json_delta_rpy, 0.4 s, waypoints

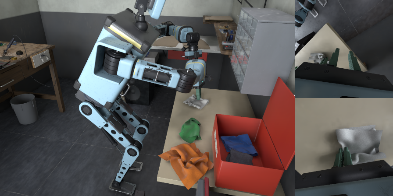R 483 79 16, 15 -13 -98, -34 -94 8, 5. L 431 290 124, 14 -21 -97, 77 64 -3, 29. Base. Camera 430 -1146 672, -19 85 -49, 97 22 0

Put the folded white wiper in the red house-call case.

{"right": {"position": {"x": -0.4, "y": -4.6, "z": 11.6}, "rotation": {"roll": 0.1, "pitch": 0.1, "yaw": 0.0}, "grip": 0.00}, "left": {"position": {"x": 0.4, "y": 0.1, "z": -0.2}, "rotation": {"roll": 0.0, "pitch": 0.1, "yaw": 0.5}}, "base": {"forward": -0.3, "left": -0.1, "turn_left": 0.0}}
